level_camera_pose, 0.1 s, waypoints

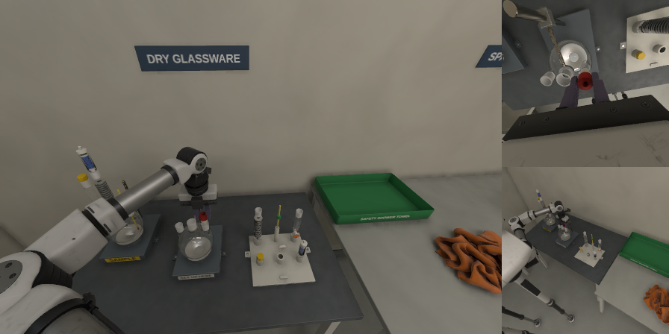R -162 502 440, 0 100 0, 100 0 7, 25. Base. Camera 741, 0 56 83, 100 0 0
R459626360500600500600500507025 B500500500

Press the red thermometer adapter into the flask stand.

R459629360500600499600500507000
